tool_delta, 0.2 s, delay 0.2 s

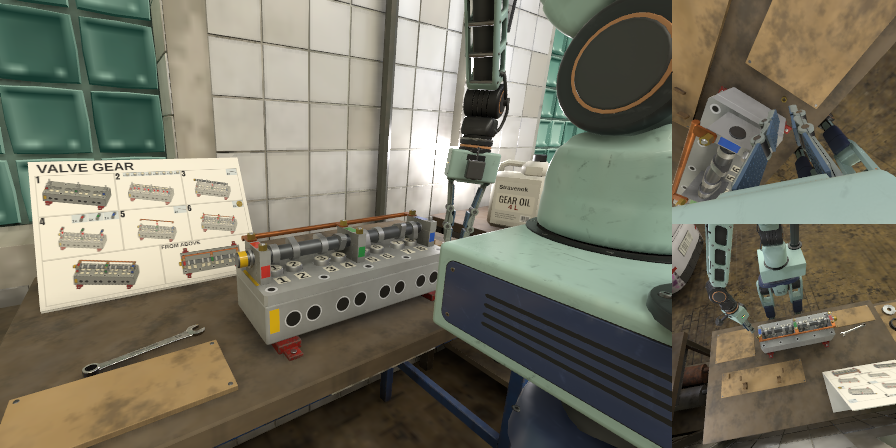R 271 216 721, -9 100 0, 98 9 -17, 21. Base. Camera 1159, 1 27 96, 100 -2 0

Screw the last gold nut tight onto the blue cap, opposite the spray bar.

R499499571501499470500 B500500500
